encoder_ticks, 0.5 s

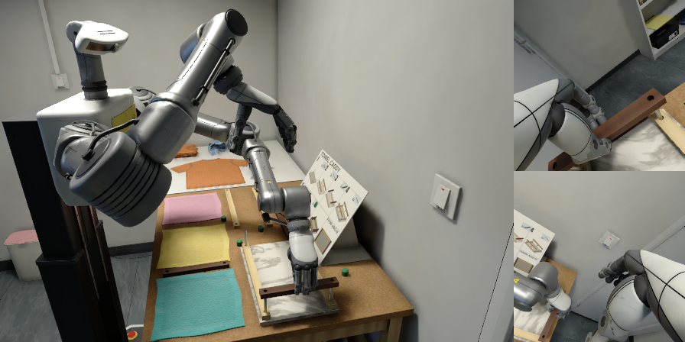R joints 73 78 -28 118 -96 101 -126, 499 -260 515, 0 0 -100, 100 0 0, 104, tips 9 -10 133, 25 112 135, 7 113 135, -11 113 131. L joints 76 7 -85 73 79 -38 -2, 593 -248 106, -1 -1 -100, -12 99 -1, 20, tips 16 -33 134, 24 -68 135, 7 -69 135, -11 -68 132. Torso joints 786. Base. Camera 465 -1010 771, 3 92 -39, 100 -4 -2
2883,2937,1730,3393,954,3193,614,104,9,-10,133,25,112,135,7,113,135,-11,113,131,2918,2132,1079,2883,2943,1614,2030,20,16,-33,134,24,-68,135,7,-69,135,-11,-68,132,786,0,0,2048

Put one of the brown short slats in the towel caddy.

2883,2937,1730,3393,954,3193,614,104,9,-10,133,25,112,135,7,113,135,-11,113,131,2903,2121,1074,2863,2940,1623,2016,5,15,-48,130,24,-61,133,7,-66,134,-11,-64,131,786,0,0,2048
